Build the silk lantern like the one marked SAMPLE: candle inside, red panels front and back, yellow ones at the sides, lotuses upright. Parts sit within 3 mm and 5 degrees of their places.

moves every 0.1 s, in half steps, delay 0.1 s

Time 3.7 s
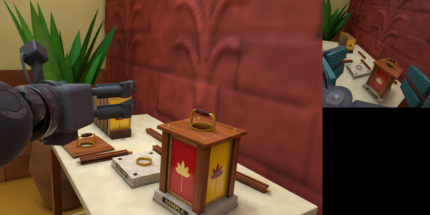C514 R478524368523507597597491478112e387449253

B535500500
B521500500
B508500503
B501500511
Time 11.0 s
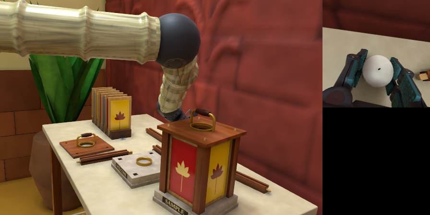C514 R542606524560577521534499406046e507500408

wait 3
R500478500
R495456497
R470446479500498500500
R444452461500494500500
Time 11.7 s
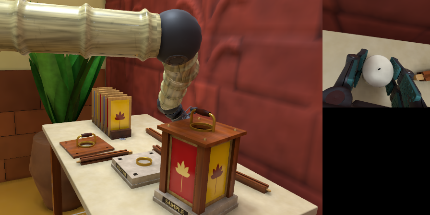C514 R542602524560577521534499406046e507497407

R432458451500492500500
R426466445500492500500
R422472443500492500500e505480442
R421474445499492502500e504484444
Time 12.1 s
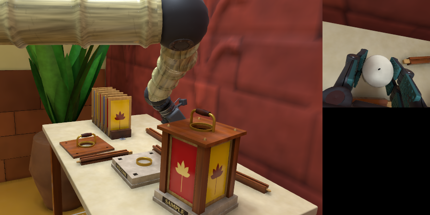C514 R528592513559577525539500408046e509489395

R421478442497492501500
R421480442498490499500
R420484444500490500500
R421488442499492502500
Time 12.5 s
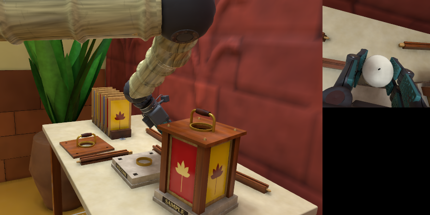C514 R510587501558577529546499411046e509486383

R422494443497492501500
R430496450497492501500
R446500462500494500500
R466506475502496501500
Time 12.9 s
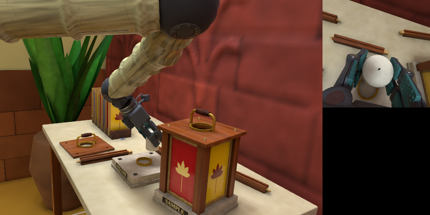C514 R494585488555577532551499414046e509484375

R481506488
hold
hold
hold
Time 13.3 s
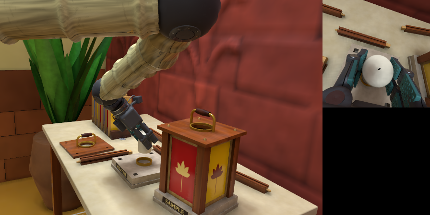C514 R489586485554577534553500415046e509485372

R500512500
R500526500
R498530499498500499500
R497524501
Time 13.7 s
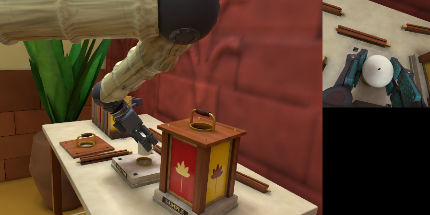C514 R489589485554577533553500415046e509487373

R497520501
R500518500
R500516500
R500514500
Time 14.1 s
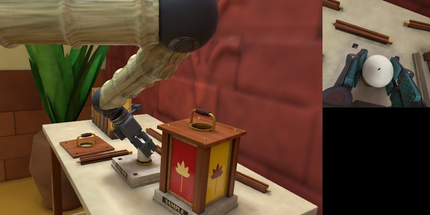C514 R489594485555577533553499415046e509490375

R500514500
R500512500
R498508499
hold
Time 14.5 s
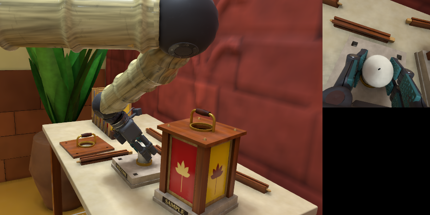C514 R489597485555577533553499415046e510492376

hold
R498502499500500500521
hold
hold
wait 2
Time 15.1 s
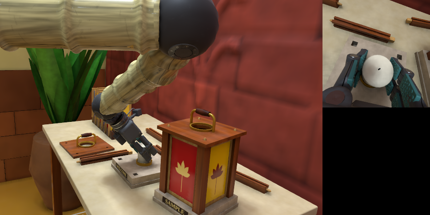C514 R489597485555577533553499415046e510493375

hold
hold
hold
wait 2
R487480494
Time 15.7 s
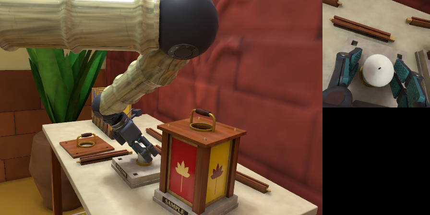C514 R489597485555577533553499415068e510493375

R475458487
R468440483494496501500
R466434484487492502471
R479450496480486502500
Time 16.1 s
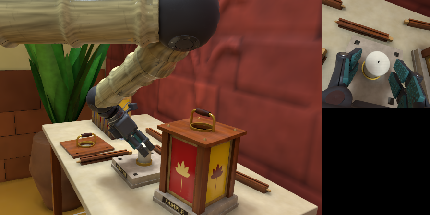C514 R485590482554578533554498416068e509487373

R496472510473482502500
R507486519467480503500
R510492522466478505500
R511496523469478504500
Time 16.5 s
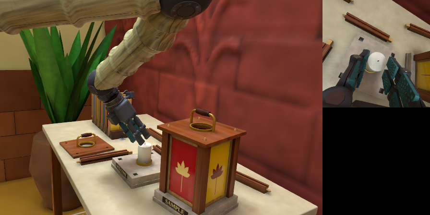C514 R483582483549584524564484425039e508475379

R513496524471480506500e491468546
R511500528471480506500
R512502531471478506500
R512504531470478507500
